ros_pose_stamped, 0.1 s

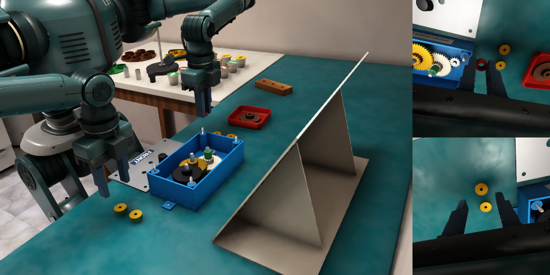R 318 -186 77, -1 0 -100, 0 100 0, 46. L 338 126 112, -1 0 -100, 1 100 0, 17. Base. Camera 806 -548 487, -50 72 -49, 84 54 -7
right_pose: {position: {x: 0.3179, y: -0.1857, z: 0.0771}, orientation: {x: -0.001, y: -1.000, z: 0.001, w: 0.007}}
right_gripper: {position: 0.0462}
left_pose: {position: {x: 0.3380, y: 0.1259, z: 0.1125}, orientation: {x: -0.004, y: -1.000, z: -0.002, w: 0.003}}
left_gripper: {position: 0.0172}
base: {forward: 0.0000, left: 0.0000, turn_left: 0.000}

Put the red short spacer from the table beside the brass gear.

right_pose: {position: {x: 0.3177, y: -0.1854, z: 0.0768}, orientation: {x: -0.001, y: -1.000, z: 0.000, w: 0.008}}
left_pose: {position: {x: 0.3577, y: 0.0755, z: 0.1125}, orientation: {x: -0.003, y: -1.000, z: 0.001, w: 0.001}}
left_gripper: {position: 0.0138}
base: {forward: -0.0002, left: 0.0001, turn_left: 0.000}
